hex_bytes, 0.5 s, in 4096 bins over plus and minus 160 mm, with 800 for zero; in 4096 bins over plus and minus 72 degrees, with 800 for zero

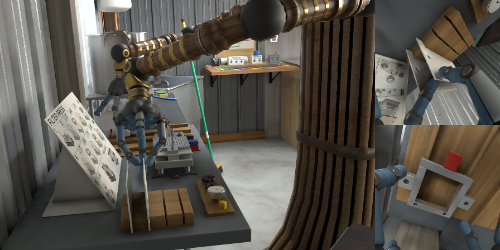R -293 399 1705, 0 100 0, -28 0 -96, 151, tips 0 -85 179, 146 0 157, 0 85 179, -144 0 160. L -138 358 1010, 7 79 -61, 99 1 12, 11, tips 0 17 179, 146 0 157, -4 -14 177, -146 0 158. Base. Camera 484, -1 25 97, 100 4 0

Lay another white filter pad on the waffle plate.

7FC8058038008008003AE8008008008008008008008008008008008008007FB808800800800FFF80078E804800800800802876803800800800800800800
